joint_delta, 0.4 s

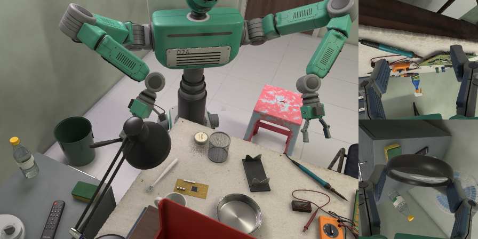R joints 134 33 45 118 75 81 22, 535 -320 891, 49 -50 -71, 63 -36 69, 81. L joints 143 49 17 122 44 39 -82, 558 408 817, 70 9 -71, -12 99 1, 82. Torso joints 143. Camera 1299 -233 1710, -71 9 -70, 11 99 1

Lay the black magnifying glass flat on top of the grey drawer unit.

R489574386516412450328490
